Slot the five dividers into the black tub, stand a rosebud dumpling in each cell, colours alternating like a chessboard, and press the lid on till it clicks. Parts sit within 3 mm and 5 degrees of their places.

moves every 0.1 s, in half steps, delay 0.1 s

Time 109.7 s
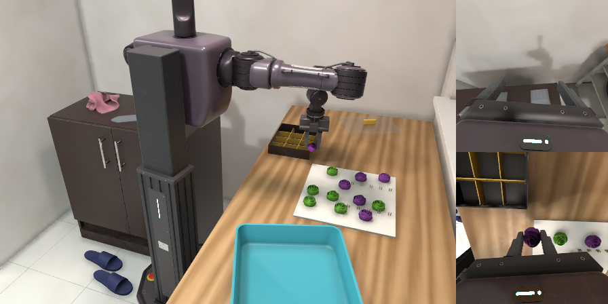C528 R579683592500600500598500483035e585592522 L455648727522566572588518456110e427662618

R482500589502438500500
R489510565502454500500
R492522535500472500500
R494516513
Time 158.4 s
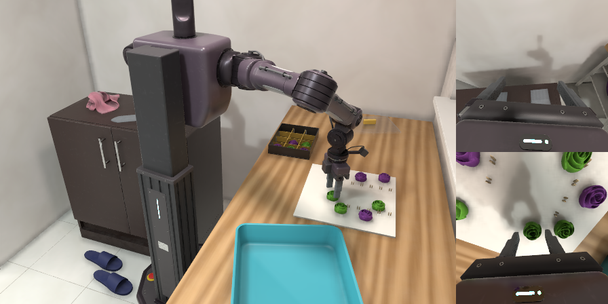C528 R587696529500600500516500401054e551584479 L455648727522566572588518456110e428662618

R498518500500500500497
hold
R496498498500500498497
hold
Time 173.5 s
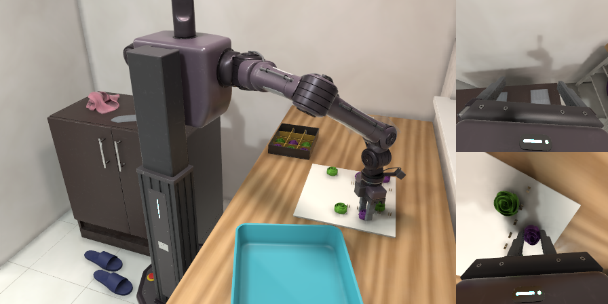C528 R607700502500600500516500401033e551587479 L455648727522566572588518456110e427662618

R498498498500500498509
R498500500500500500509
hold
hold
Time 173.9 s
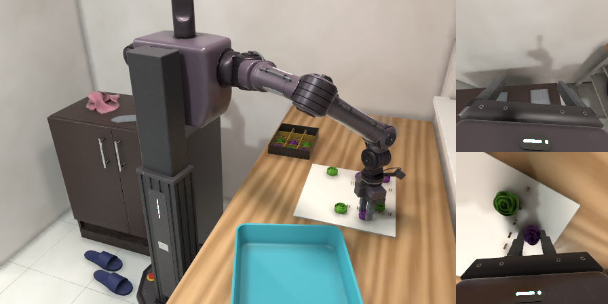C528 R607700501500600500516500401033e551587479 L455648727522566572588518456110e428662618

R498470500
R498440504
R494422519
R489420545e487488494
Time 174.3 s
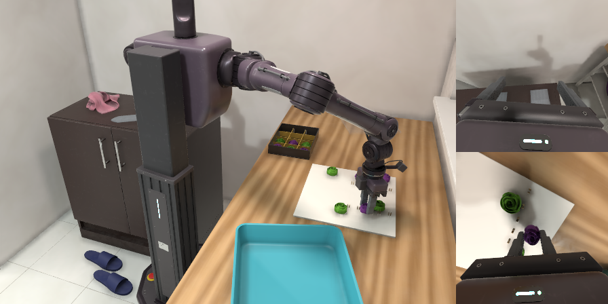C528 R607691502501600500516500401033e549584478 L455648727522566572588518456110e428662618

R485448581e509504505
R481482613e536514518
R479498629e549518526
R479498629 Le500498502
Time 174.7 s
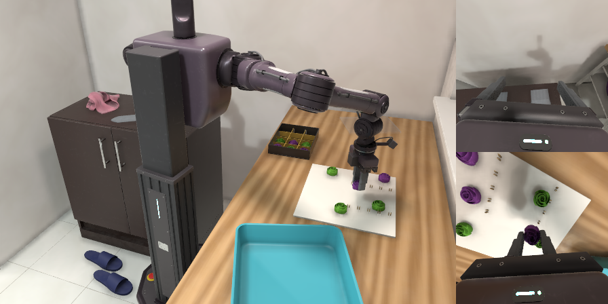C528 R604682523500600500516499401033e550584479 L455648727522566572588518456110e427663618

R478498626
R478498626502500500500
R478498626
R478498626
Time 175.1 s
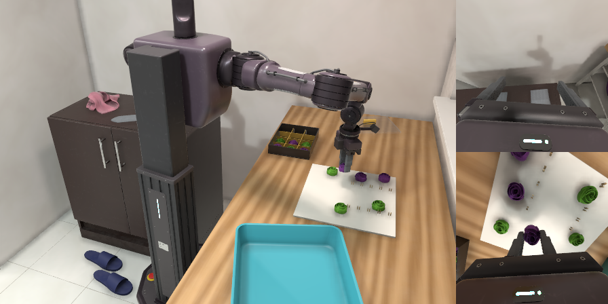C528 R600682551500600500515500401033e564587489 L455648727522566572588518456110e428662618

R478500626
R480500627
R480498625
R478498624e548510612
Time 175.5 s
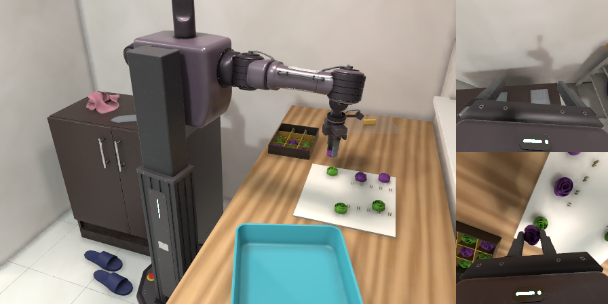C528 R596683576500600500516500401033e579591509 L455648727522566572588518456110e427662618

R478498626
R480496627
R476498624
R476498624e503492631
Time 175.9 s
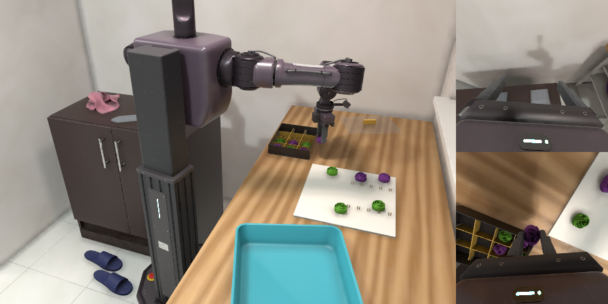C528 R591683608500600500516500401033e587593535 L455648727522566572588518456110e427662618

R476500622e491470632
R481498615e480470625
R487510583e478492592 Le499500506
R491520547
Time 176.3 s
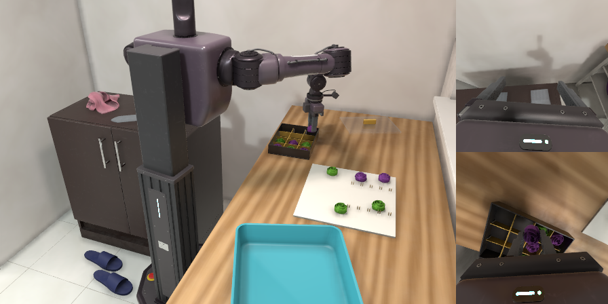C528 R587683635500600500516500401033e586589563 L455648727522566572588518456110e428662617

R496516518
hold
hold
hold
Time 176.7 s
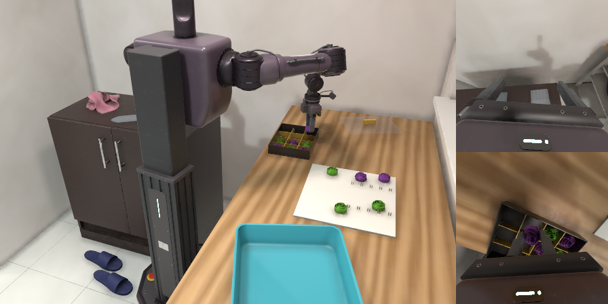C528 R587686639500600500516500401033e583590570 L455648727522566572588518456110e427663618

hold
R496512498
R494528497
R496530498
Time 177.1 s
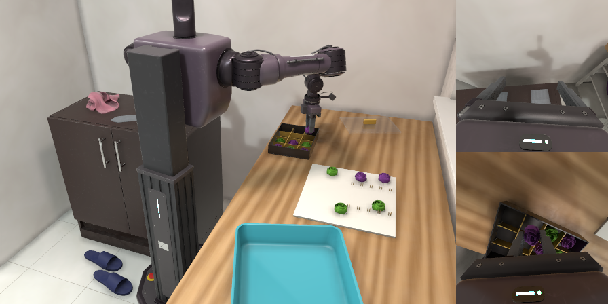C528 R586689639500600500516500401033e583591570 L455648727522566572588518456110e427663618

R498526498
R498524498
R498522498
R498512498
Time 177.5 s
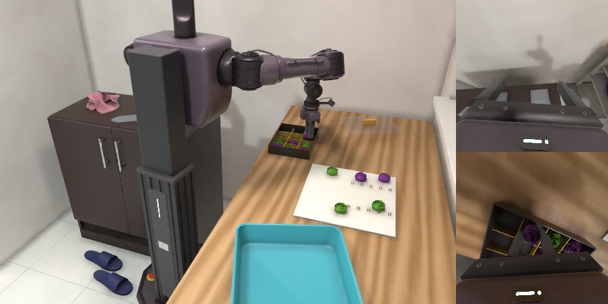C528 R586695639500600500516500401033e583594571 L455648727522566572588518456110e427663618

hold
hold
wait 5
R498498500500500500512
hold
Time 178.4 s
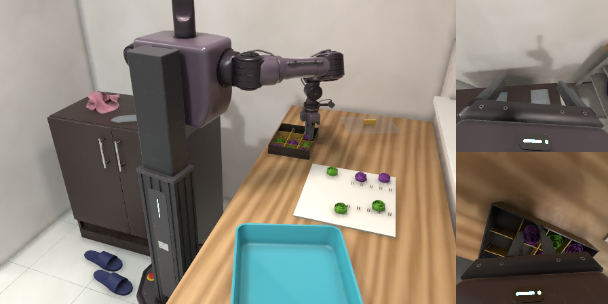C528 R586696639500600500516500401033e583595571 L455648727522566572588518456110e427663618

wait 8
R498498498
hold
R498498498
hold
hold
